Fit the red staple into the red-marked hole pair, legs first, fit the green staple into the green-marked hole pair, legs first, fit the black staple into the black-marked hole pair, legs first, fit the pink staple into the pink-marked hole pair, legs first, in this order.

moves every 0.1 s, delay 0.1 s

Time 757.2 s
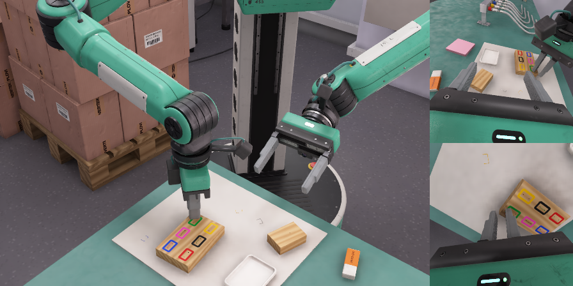C538 R488685434499600502520502402016e423614499 L526663435447534422417500556088e630596504

hold
hold
R501498501
R501497500
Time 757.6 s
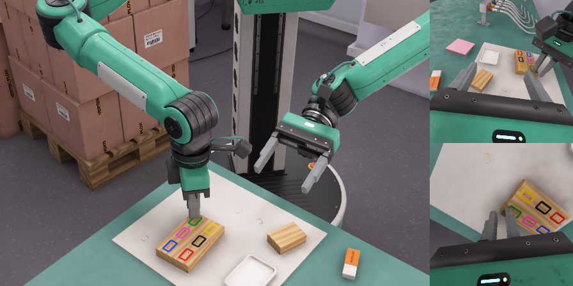C538 R488685435499600502520502402016e423614499 L526663435447534422417500556088e630596504

R501497498500499500500
R502497496
R502499496500499500500
R502499497
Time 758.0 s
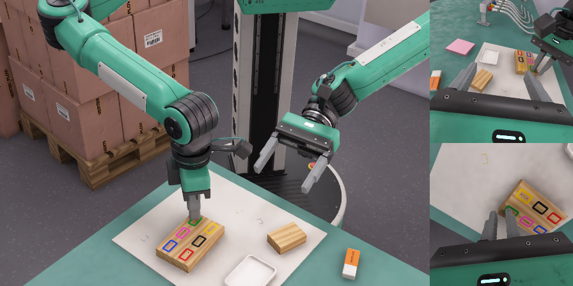C538 R488684433499600502521502402016e423614499 L526663435447534422417500556088e630596504

hold
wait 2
R501500501499500500500
R501501501
R500501501499500500500
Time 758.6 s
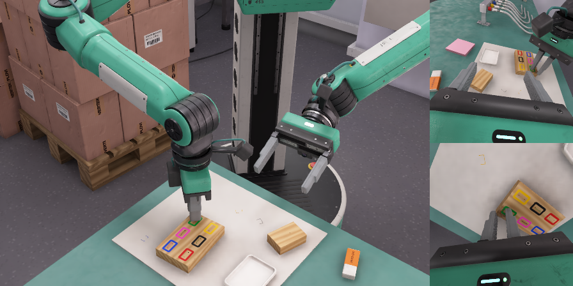C538 R488685432499600501521502402016e424614498 L526663435447534422417500556088e630596504

R500500501
hold
R501500502
R500500503
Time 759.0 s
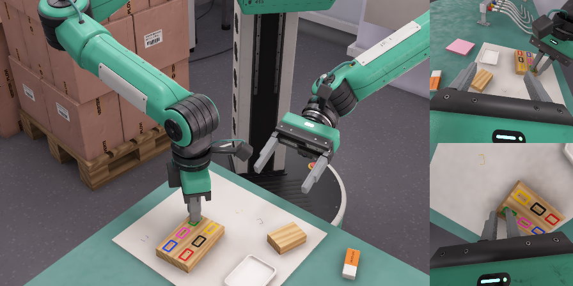C538 R488685432499600501521501402016e424614498 L526663435447534422417500556088e630596504

R500500504
R500500504
R500500504
R500500505
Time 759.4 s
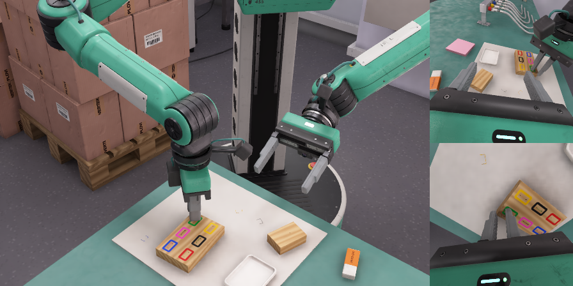C538 R488685433499600501521501402016e423614499 L526663435447534422417500556088e630596504

R500500505
hold
R500500503
R500500503
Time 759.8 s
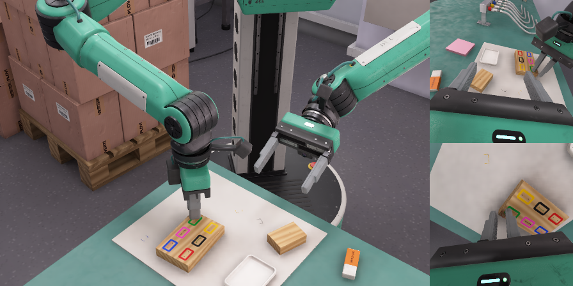C538 R488685434499600501521501402016e422614499 L526663435447534422417500556088e630596504

hold
hold
hold
R501500503
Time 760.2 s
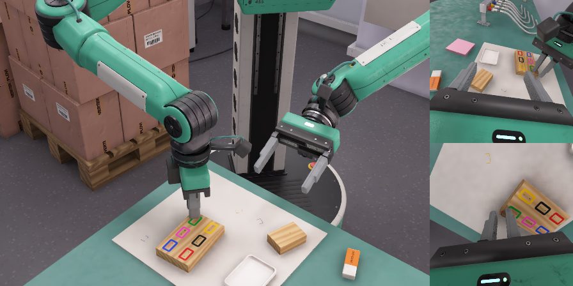C538 R488685435499600500521501402017e422614500 L526663435447534422417500556088e630596504

hold
R501500503
hold
R500500502
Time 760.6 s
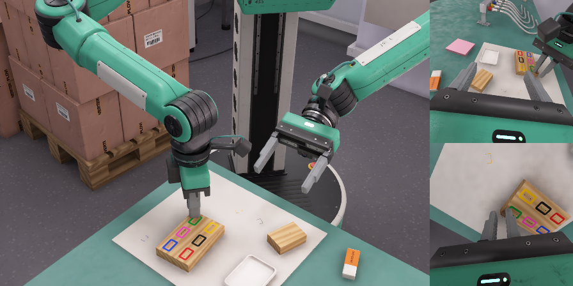C538 R488685435499600501521501402016e422614500 L526663435447534422417500556088e630596504

hold
hold
hold
R501500501
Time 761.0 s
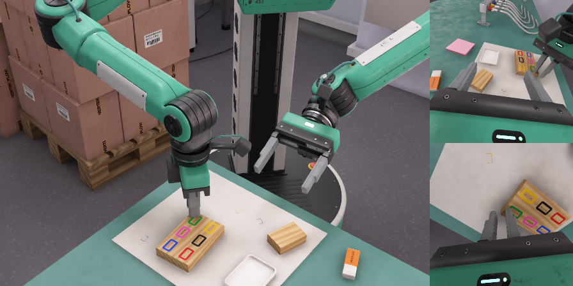C538 R488685435499600501521501402017e422614500 L526663435447534422417500556088e630596504

hold
R501499500
R501497500
R501493500
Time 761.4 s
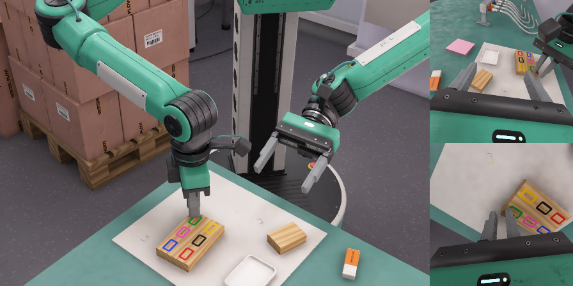C538 R488685435499600501521501402016e422614500 L526663435447534422417500556088e630596504

R501490500500500499505
R501491501499501495500
R501493501497502491500
R500493502496503487500
